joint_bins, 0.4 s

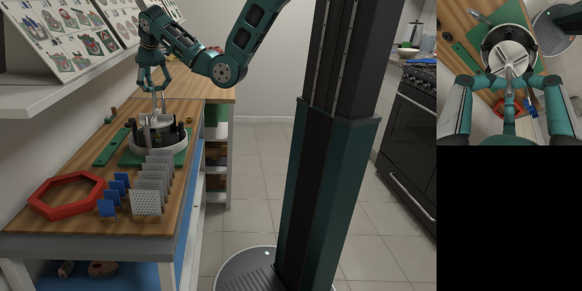R joints 48 21 103 -23 -90 -150, 348 -362 231, 0 0 -100, -9 100 0, 9, tips 0 -13 136, 11 6 136, -11 6 136. Torso joints 836. Base. Camera 525 600 527, -35 -81 -47, -92 40 0

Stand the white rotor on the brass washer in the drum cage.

127 125 125 127 134 131 0 128 128 128 128 128 128 128 128 128 128 128 128 128
